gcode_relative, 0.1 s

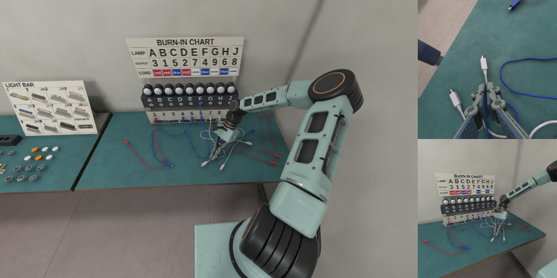R 450 74 29, -30 40 -86, 80 60 -1, 1. Camera -3 130 708, 64 -4 -77, -6 -100 0

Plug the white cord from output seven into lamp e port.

G91 G1 X0.0 Y0.0 Z0.0 A0.0 B0.0 C0.0 S0.4
